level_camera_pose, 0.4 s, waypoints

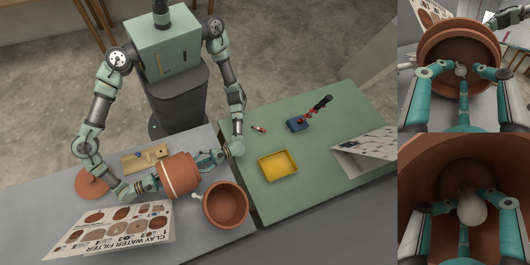R -99 910 161, 92 0 38, 24 78 -58, 40, tips 0 -19 142, 39 12 146, -21 13 145. L 8 911 205, -92 0 -39, -28 -68 68, 41, tips 0 27 147, 29 -12 148, -24 -13 147. Base. Camera 1008, 2 92 39, 100 -3 0
R475727290592500538524578442040t500500500i500500500m500500500 L502728301408500461472432568041t500500500i500500500m500500500 B500500500

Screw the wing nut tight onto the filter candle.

R475727290592499539539500408026t500513494i447484470m540492475 L503728302408500461500400500038t500499500i495499499
